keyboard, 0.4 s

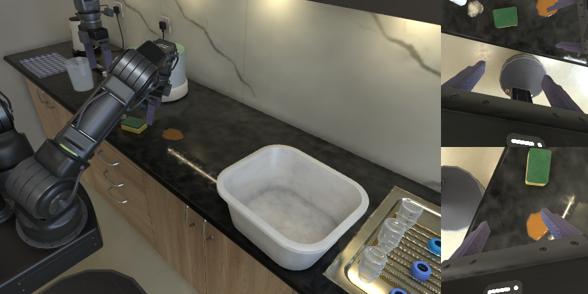R -252 622 1075, -28 95 14, 12 -11 99, 101. L -409 450 1071, 0 100 0, 71 -1 -70, 110. Camera 772, 0 59 81, 100 0 0

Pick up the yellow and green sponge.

R> a56 f42 w65 e12 j4 L> a29 r1 w24
